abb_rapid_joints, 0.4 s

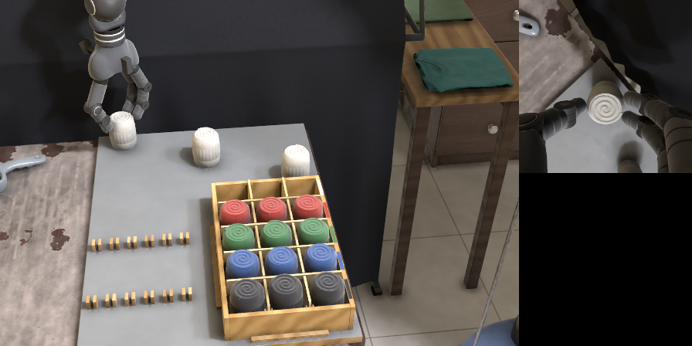R joints 32 89 -73 75 -49 7 -98, 405 -959 94, 0 -2 -100, -100 5 0, 50, tips 0 -38 176, 15 34 178, -15 34 178. Torso joints 906. Camera 1306 69 972, -64 -47 -61, -59 81 -1
MoveAbsJ [31.8,88.8,-73.5,75.0,-48.7,7.5,-97.7], vmax, fine, tool0;
g_MoveTo 49.7;
Set_thumb [0.0,-38.3,176.4];
Set_index [15.2,33.6,178.3];
Set_middle [-15.2,34.3,178.0];
Set_torso [906.3];

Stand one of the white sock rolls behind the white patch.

MoveAbsJ [32.0,89.1,-73.3,75.4,-49.1,7.4,-97.6], vmax, fine, tool0;
g_MoveTo 32.4;
Set_thumb [0.0,-32.3,175.4];
Set_index [15.2,30.7,177.3];
Set_middle [-15.2,30.8,177.2];
